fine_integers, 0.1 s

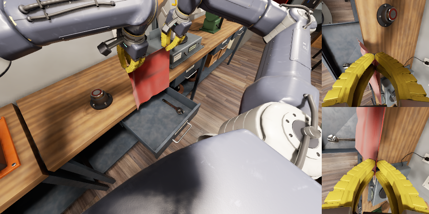R 549 -427 1193, 41 9 -91, 89 18 42, 1. L 501 -190 1193, 41 9 -91, 89 18 42, 0. Camera 80 -44 1477, 49 -36 -79, -59 -81 0
54933,-42672,119260,17847,21920,4851,87,50072,-19010,119293,17894,21903,4937,0

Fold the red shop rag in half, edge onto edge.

54928,-42695,119265,17855,21910,4847,123,50068,-18996,119299,17892,21907,4945,41
